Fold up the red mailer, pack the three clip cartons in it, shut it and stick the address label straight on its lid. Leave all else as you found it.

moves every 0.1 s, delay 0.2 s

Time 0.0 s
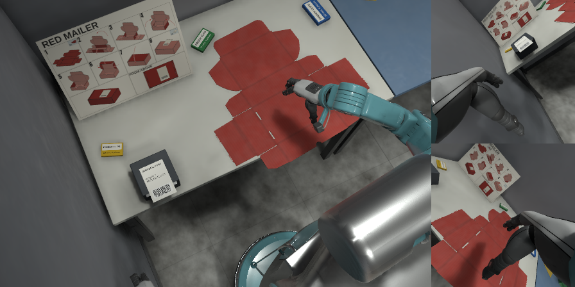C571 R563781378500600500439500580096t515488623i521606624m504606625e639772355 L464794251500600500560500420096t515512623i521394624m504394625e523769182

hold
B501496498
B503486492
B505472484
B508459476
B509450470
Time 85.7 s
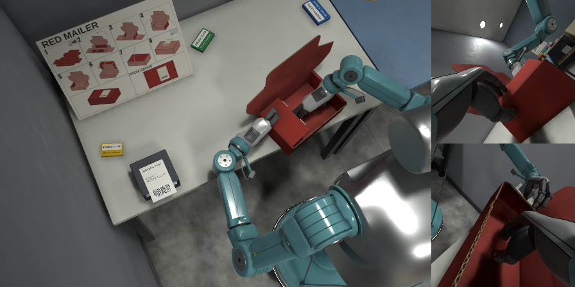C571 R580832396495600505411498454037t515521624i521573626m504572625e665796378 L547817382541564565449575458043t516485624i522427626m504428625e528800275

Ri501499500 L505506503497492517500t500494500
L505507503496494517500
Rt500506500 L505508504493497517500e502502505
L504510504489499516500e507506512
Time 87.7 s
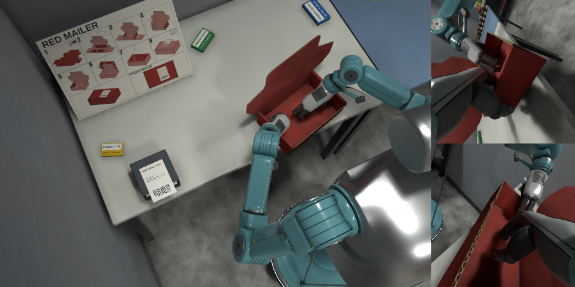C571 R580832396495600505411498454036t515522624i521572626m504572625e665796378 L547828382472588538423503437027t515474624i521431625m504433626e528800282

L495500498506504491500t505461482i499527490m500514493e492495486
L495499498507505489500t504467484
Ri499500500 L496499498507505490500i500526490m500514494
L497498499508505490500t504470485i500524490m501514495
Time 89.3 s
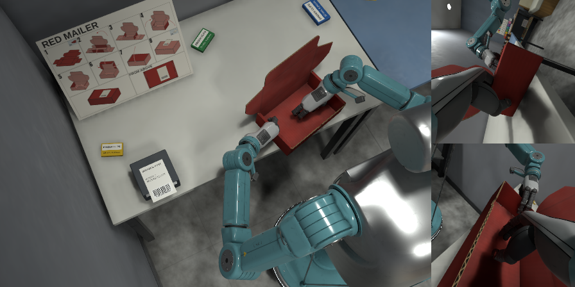C571 R580832396495600505411498454034t515523624i521572625m504572625e665796378 L544828381501581558420536451005t516461622i520442623m505441624e520794272

Rt500498501 L507505500505490524500t499495499i501500500m500501499e549518491
L506506501504490523500t500496499i501499500e552515493
Rt500498501 L503508501502494515500t501497499i500498500m500499500e536509496
Rt500497501 L502512501500498507500i499499500e517503498
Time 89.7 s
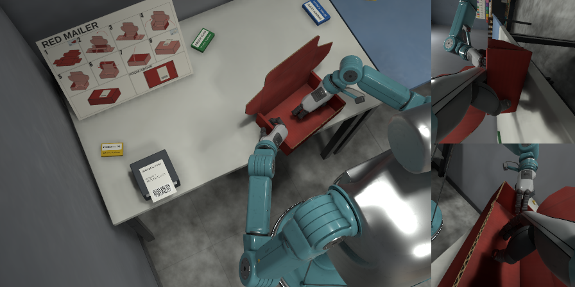C571 R580832396495600505411498454035t515523624i521572625m504572625e665796378 L545828380467571562419513443006t514463623i521442624m504441624e535801268

L501515501499498504500t502495499i499502500m500501500e513503500
L501515500497496505500t502495499i500502500e518504501
Rt501497501 L501516500497495506500t502495499
Rt501496501 L500516501497495506500
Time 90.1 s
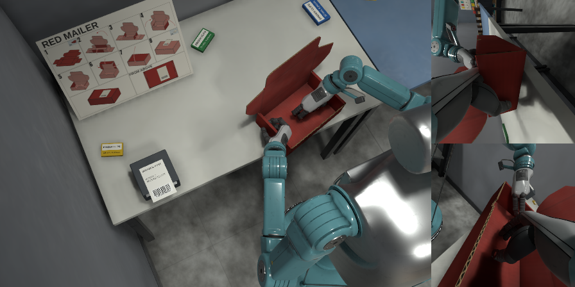C571 R580832396495600505411498454035t514522624i521573625m504572625e665796378 L545829381455565561422504438009t514465623i521441624m504441624e545803268

hold
Lt503495499i500499500
hold
Rt502495501
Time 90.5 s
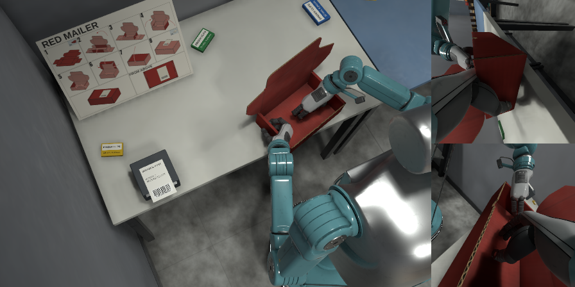C571 R580832396495600505411498454035t514523624i521573625m504572625e665796378 L546830381450567555425498434008t513466624i521442624m504442624e551805270

hold
hold
Rt502495501
Rt502494501
hold
hold
hold
hold
Rt502494501
hold
hold
hold
Rt503493501
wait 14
R503506501t503493501 L499507500
R503502501499501500500 L499503501502500504500t503490497i500503499m500502500
R501501503499504500500 L497503507503503504500t503483494i500508497m500504498
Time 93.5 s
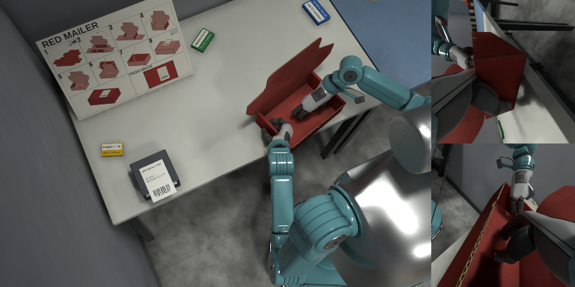C571 R579832396495600505411498454036t515522624i521573625m504572625e665796378 L546830381450567554425498433009t513466624i521442624m504442624e551805270

R499501505499507501500t502494501 L494503513502507503500t503481493i499509497m500504498
R498502507499509501500 L491504516502509503500m500505498
R497502507500509500500t499499500 L490504517502509502500
R497502506500509500500t498500500 L490504516501509502500i500509497
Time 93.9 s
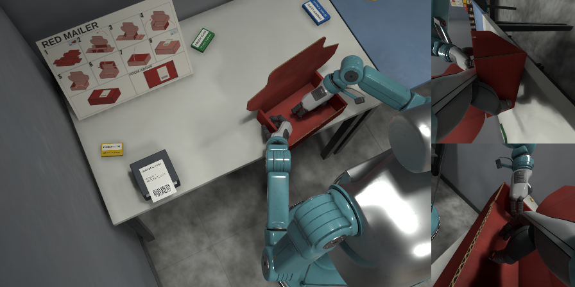C571 R579832397495600505408497460041t518516625i521573625m504572625e665797377 L545830384452566558421497438005t515463623i521443624m504442624e547805272

R497502506500509500500t497501500 L489504517501509502500m501506498
R497502506500509500500t497502500 L489504517502509501500t501483494
R497501506500508500500t498503500 L490504515502508501500
R498497504t498503500 L492504510
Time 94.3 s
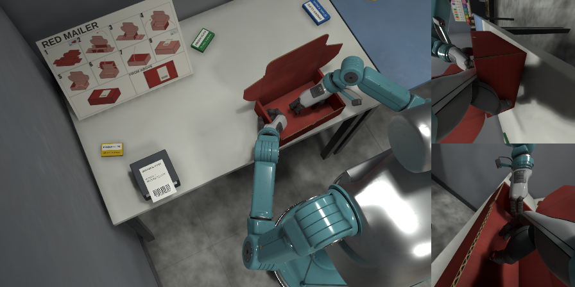C571 R578832399496600505404498472040t516517625i521573625m504572625e665797376 L542830391460566563414497449005t515463623i521444624m504443624e535803279

R499493502500502501500t499503499 L495504504502503502500
hold
R500498500
L499505500501500501500
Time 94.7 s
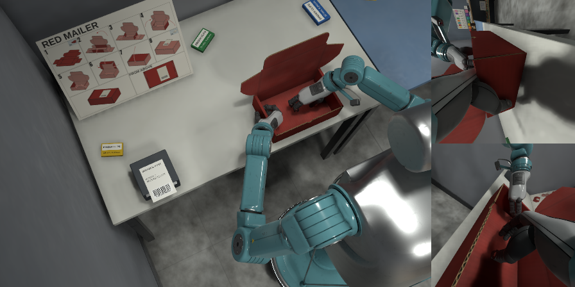C571 R577830401496600506402497478037t515521625i521573625m504572625e664798375 L541829395464565566411497454005t515463624i521444624m505443625e528801283

hold
Rt500497500i500503500m500503500 Lt501487495i499507498m500505498
Rt500491500i500508500m500509500 Lt500495498i500502499m500502499
Rt500486500i500513500m500514500 Lt500501500i500499500m500499500
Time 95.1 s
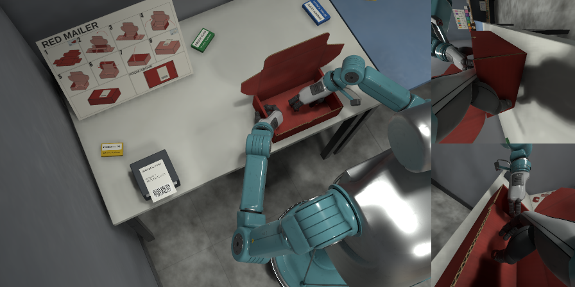C571 R577830401496600506402497478036t515521624i521573625m504572625e664798375 L541830395464566566411497454005t515463624i521444624m505443625e528800283

Rt500483500i500516500m500517500 Lt500501500i500498500m500498500
Rt500483500i500516500m500516500 Lt500501500i500498500m500498500
Lt500502500i500498500m500497500
Lt500506500i500494500m500494500
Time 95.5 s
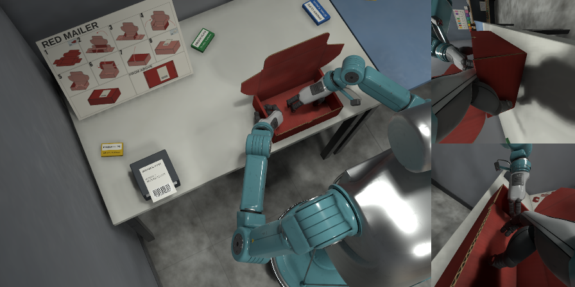C571 R577830401495600506402497478068t515506624i521588626m504589626e664798375 L541829395464565566411497454008t515465624i521442624m505441625e528800283

Lt500513500i500487501m500488500
Lt500514500i500486501m500487500
Li500491501
Li500496500
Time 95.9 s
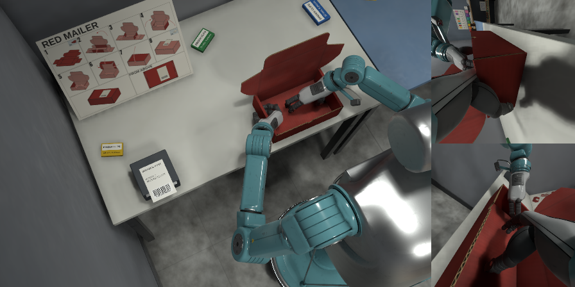C571 R577830401495600506402497478084t515497624i521596626m504596626e664798375 L541829395464565567411497454026t515473624i521433625m505433625e528800283

hold
R500498500 L498502498i500499500
R500487500 L500491495e502501495
R500472501 L502477491e502500493
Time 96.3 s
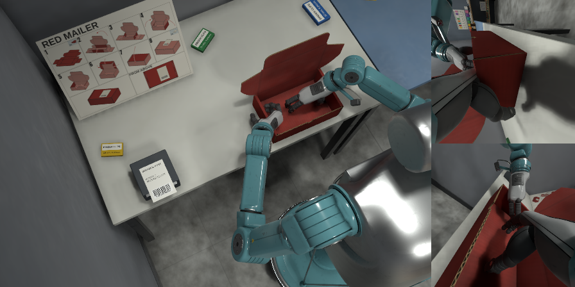C571 R577830401496600506402497478084t515497624i521596626m504596626e664798375 L541829395464565567411497454040t515481624i521426625m505426625e528800283

R502459502 L505462487501500500500e499498493
R506454504 L504454484500499498500e495497495
R516455510500499499500 L499459483500497493500
R527460517500498499500 L492469484500494487500
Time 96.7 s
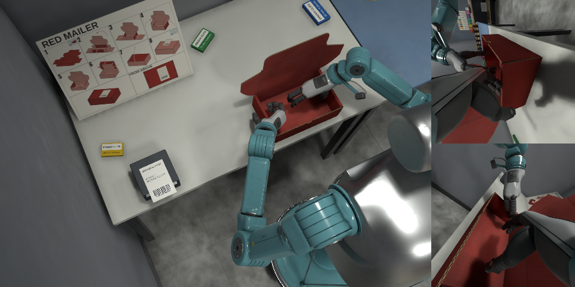C571 R578817401495600506402497478084t515497624i521596626m504596626e664796379 L542818390464565567411497454040t515481624i521426625m505426625e528800281

R536468522501498500500e518489515 L487482485500493483500
R541476525501498500500 L485490486500493482500
R542480526501498500500 L484495485500492482500
R543480526500497500500 L484495484501492482500
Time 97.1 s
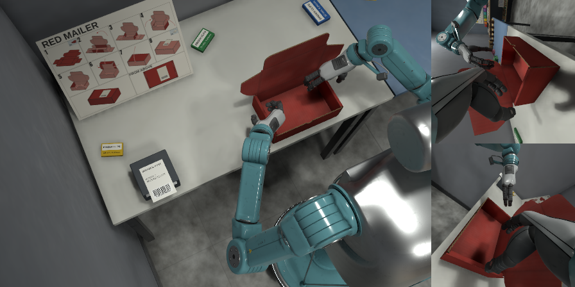C571 R590801408495600507403497476084t515497624i521596626m504596626e668791386 L539806384472571564416514447040t515481624i521426625m505426625e524798277

R543480526500497500500 L484496481502492482500e504494473
R542480528501498499500 L484496479502493482500e506494471
R539482532501498499500e526477515 L486496478503493482500
R534485537501498500500e522474516 L487496476504492482500
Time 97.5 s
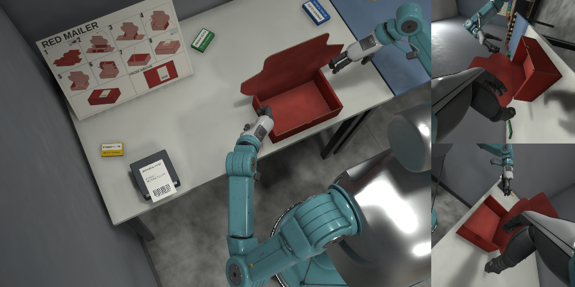C571 R608792419494600508404497472084t515497624i521596626m504596626e679785391 L532804376485576563429536439040t515481624i521426625m505426625e524795266

R525489545501498500500 L489496475504492483500
R516494550501497500500 L491496474504492483500
R504498552501497500500 L493497473505493483500
R493500550502498499500 L495497473506493483500
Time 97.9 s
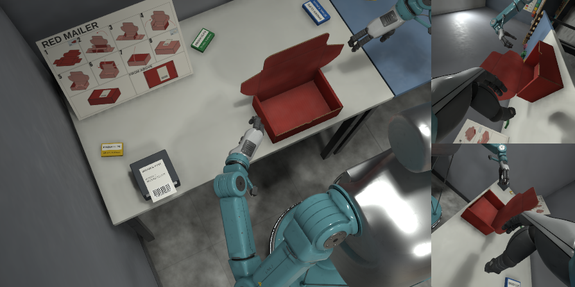C571 R621786436494599509405497469084t515497624i521596626m504596626e687776397 L528802366498575566448555435040t515481624i521426625m505426625e529792253

R474501538502498499500 L497497474506493483500
R458501525502497500500 L499498476505493485500
R451501513502497500500 L500498479505494487500
R452501506503498500500 L501498483505495489500
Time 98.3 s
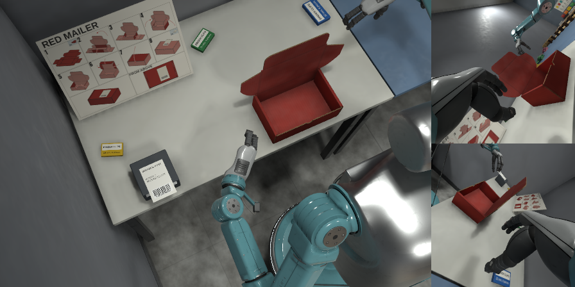C571 R616786455493599509406497465084t515497624i521596626m504596626e677765405 L526800355509569572471571436040t515481624i521426625m505426625e541790243

R457501503 L501498487504496491500
R463500502502499500500 L501499490503497493500
R470500502 L501500494
R478500501501499500500
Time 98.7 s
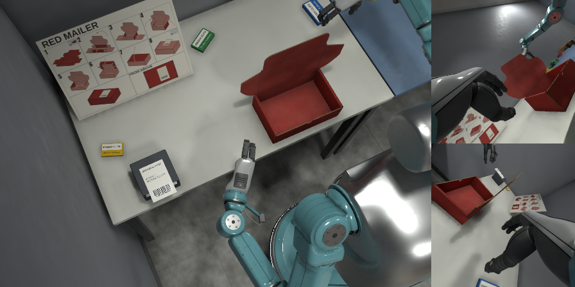C571 R597786458493599511407498462084t515497624i521596626m504596626e660759408 L527799348513563577487578439040t515481624i521426625m505426625e553789239

R488500501
hold
hold
R500500500
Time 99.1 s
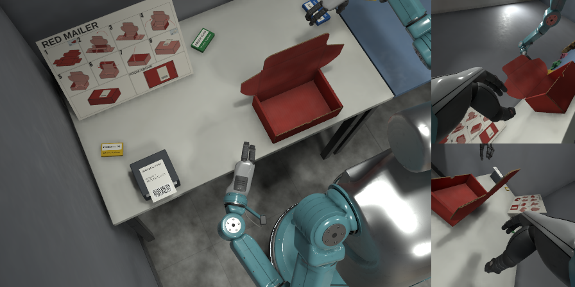C571 R589786458493599512408498461084t515497624i521596626m504596626e652754409 L527799347514562577489579439040t515481624i521426625m505426625e556789238

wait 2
R501500500 B500500502
R502500500500501500500 B500499504
R504500501 B500498505
R505500501500501500500 B499497506
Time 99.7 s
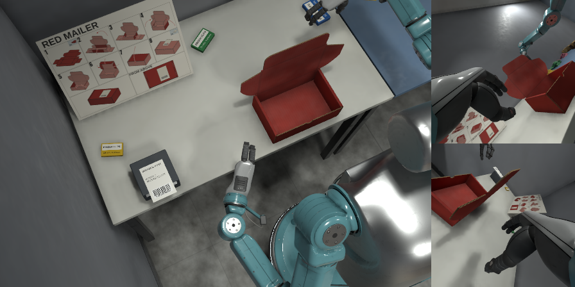C571 R589786458493599512408498461084t515497624i521596626m504596626e652754409 L527799347514562577489579439040t515481624i521426625m505426625e556789238

R505500500500501500500 B499496507
R505500500500502500500 B500495508
R507501501500502500500 B500495509
R508501501500502500500 B500495511
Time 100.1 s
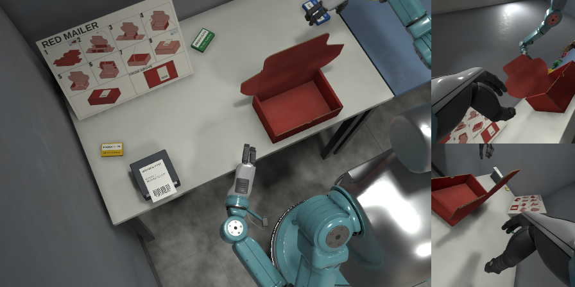C571 R589786458493599512408498461084t515497624i521596626m504596626e653756409 L527799345512562578490579439040t515481624i521426625m505426625e558789237

R509500500500503500500 B499494512
R509500500500503500500 B499493513
R510500501500503500500 B499493514
R510500501499503500500 B500492516
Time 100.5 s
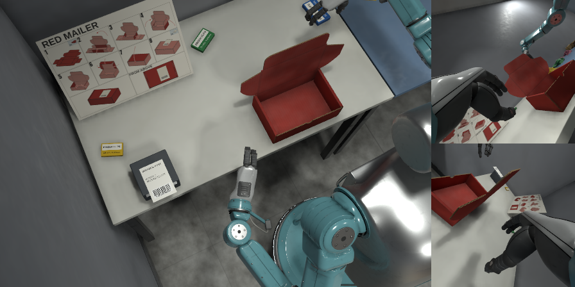C571 R590786458493599513408498461084t515497624i521596626m504596626e655758411 L528799343510562578492579439040t515481624i521426625m505426625e562789236

R511500501499503500500 B500492517
R512500501500504500500 B499491517
R513500501500504500500 B499491518
R514500501500504500500 B499491519
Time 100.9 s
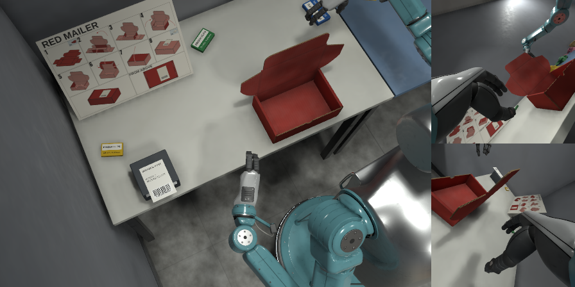C571 R590786459493599512408498461084t515497624i521596626m504596626e657760414 L529799340506562578495579438040t515481624i521426625m505426625e568789235

R513500501500504500500 B500490520
R514501501500504500500 B500489521
R515500502500505500500 B499489522
R515500501500505500500 B499489522
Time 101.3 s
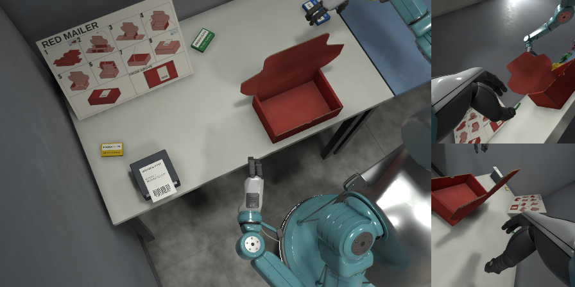C571 R590786458493599512408498461084t515497624i521596626m504596626e659763417 L531799336501562579499579438040t515481624i521426625m505426625e576789233

R515499500500505500500 B499489522
R516501501500505500500 B499489523
R516501502500504500500 B499488524
R516500501500505500500 B499488524
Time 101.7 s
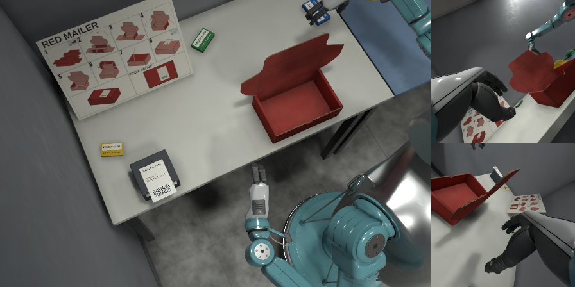C571 R590786458493599513408498462084t515497624i521596626m504596626e662766421 L533799331496562578503579438040t515481624i521426625m505426625e585789232

R517500501499505500500 B499488524
R517500501499505500500 B499488524
R517500501500505500500 B499488525
R517500502500505500500 B499487525
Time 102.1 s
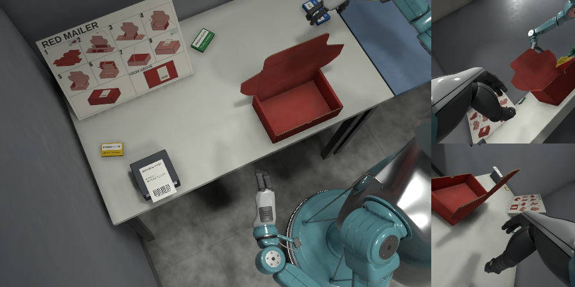C571 R590786458493599512408498462084t515497624i521596626m504596626e665769426 L536799326490562578508579439040t515481624i521426625m505426625e595789232

R517500502500505500500 B500487525
R517500501500505500500 B500488524
R516500501500505499500 B499488524
R516500501500505499500 B499488524
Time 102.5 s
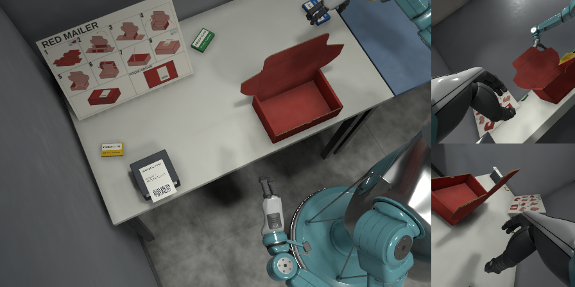C571 R590786459493599512408498462084t515497624i521596626m504596626e667771431 L539799322484562577512579439040t515481624i521426625m505426625e605789232

R517500501500505500500 B499488524
R516500502500505500500 B499488524
R515501501500505500500 B499488523
R515500501500504500500 B499489523
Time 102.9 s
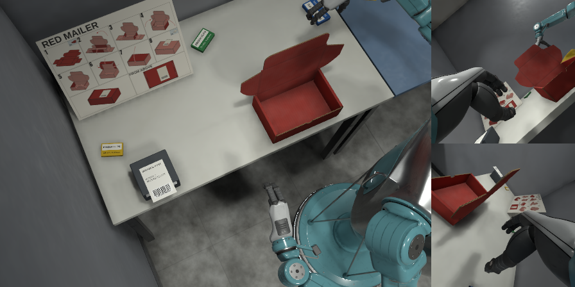C571 R590786459493599512408498462084t515497624i521596626m504596626e669773435 L542799318478562576517579441040t515481624i521426625m505426625e615789233

R516500501500504500500 B499489522
R515500501499505500500 B499489522
R514500501499505500500 B500490521
R513500501500504500500 B500490520
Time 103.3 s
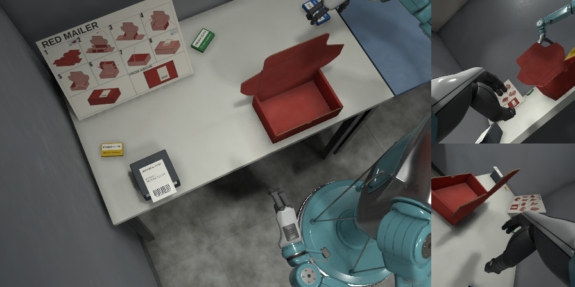C571 R591786459493599513408498462084t515497624i521596626m504596626e671774440 L546799314473562574521579442040t515481624i521426625m505426625e624789235

R512500501500503500500 B499490519
R513500501500504500500 B499491518
R513500501500504500500 B499491517
R511501500500503499500 B499492517
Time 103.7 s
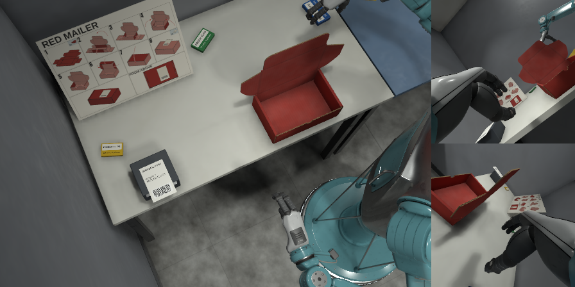C571 R590786459493599512408498461084t515497624i521596626m504596626e672775444 L549799311469562572524579443040t515481624i521426625m505426625e632789237

R510500501500503499500 B500492516
R510500500500503500500 B500493514
R509500501500503500500 B499493513
R508500501500502500500 B499494512
